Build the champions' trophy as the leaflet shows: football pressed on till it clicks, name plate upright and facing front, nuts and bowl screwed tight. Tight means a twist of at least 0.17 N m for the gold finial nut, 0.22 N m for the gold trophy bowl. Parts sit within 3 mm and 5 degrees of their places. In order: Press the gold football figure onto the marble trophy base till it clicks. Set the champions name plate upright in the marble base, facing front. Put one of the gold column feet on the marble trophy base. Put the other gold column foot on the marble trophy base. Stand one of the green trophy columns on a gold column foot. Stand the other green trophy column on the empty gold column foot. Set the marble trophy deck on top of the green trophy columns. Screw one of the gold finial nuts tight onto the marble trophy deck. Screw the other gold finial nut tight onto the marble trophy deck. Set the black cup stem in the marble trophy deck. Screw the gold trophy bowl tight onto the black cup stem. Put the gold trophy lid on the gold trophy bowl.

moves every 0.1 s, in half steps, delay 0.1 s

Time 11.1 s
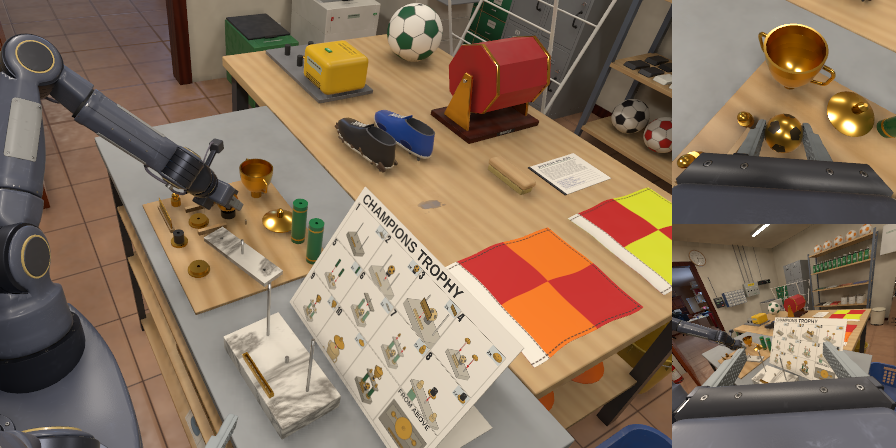C540 R504632317531507595594513468110e426585287 L460710508531578554586500450050e380616473

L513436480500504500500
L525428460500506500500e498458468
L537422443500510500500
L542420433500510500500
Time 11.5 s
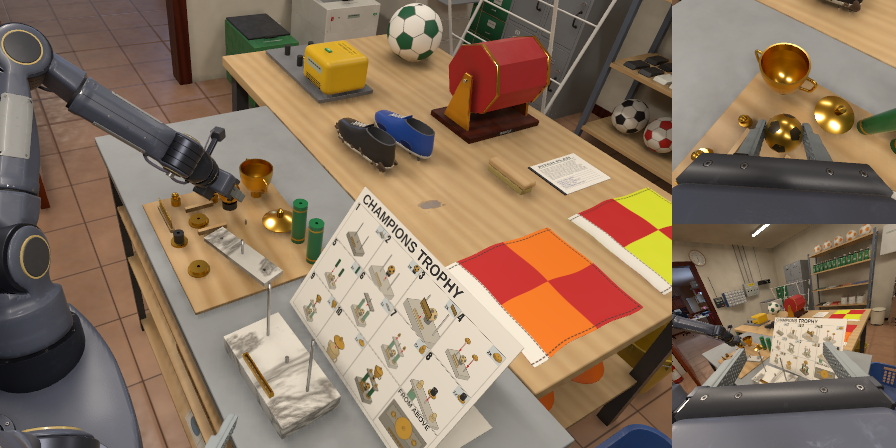C540 R504632317531507595594513468110e426585287 L462699504532578554585500448050e379608467

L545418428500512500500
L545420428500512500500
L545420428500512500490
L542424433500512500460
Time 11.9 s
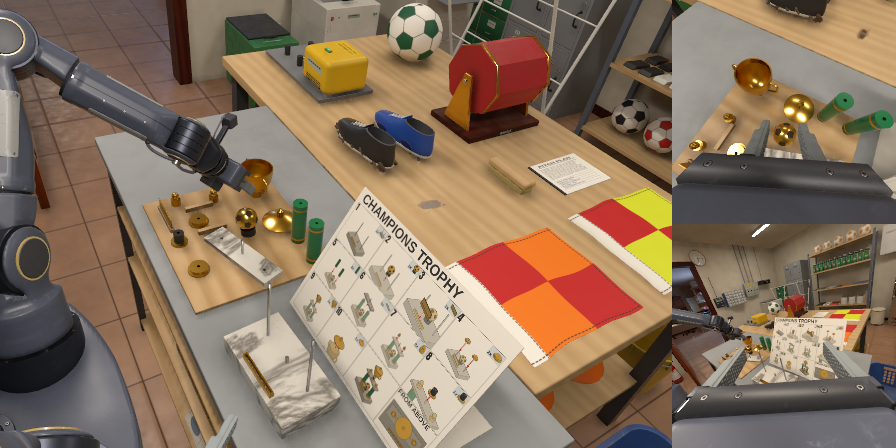C540 R504632317531507595594513468110e426585287 L471683489537578551581500441040e381600459

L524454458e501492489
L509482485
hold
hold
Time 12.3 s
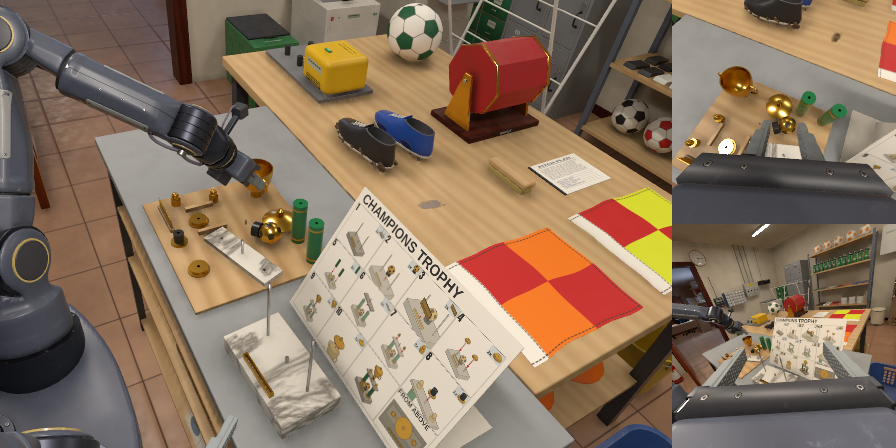C540 R504632317531507595594513468110e426585287 L477672480539578549578501437031e382597456

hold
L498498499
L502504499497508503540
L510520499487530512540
